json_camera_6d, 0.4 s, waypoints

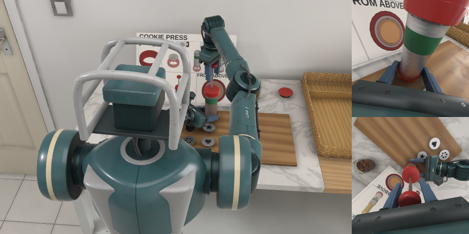R 140 -162 1508, 5 74 67, -64 54 -55, 45. L 139 -15 1638, 70 -8 71, 64 51 -58, 59. Base. Camera 1133, -2 -74 -68
{"right": {"position": [0.140, -0.162, 1.508], "rotation": [0.769, 0.403, -0.496, -0.637, 0.544, -0.547], "gripper": 0.045}, "left": {"position": [0.139, -0.015, 1.638], "rotation": [0.311, -0.858, -0.408, 0.639, 0.507, -0.579], "gripper": 0.059}, "base": [0.000, 0.000, 0.000]}

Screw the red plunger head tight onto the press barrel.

{"right": {"position": [0.140, -0.162, 1.508], "rotation": [0.978, -0.171, 0.120, 0.204, 0.655, -0.727], "gripper": 0.045}, "left": {"position": [0.139, -0.015, 1.638], "rotation": [0.308, -0.859, -0.408, 0.639, 0.505, -0.580], "gripper": 0.049}, "base": [0.000, 0.000, 0.000]}
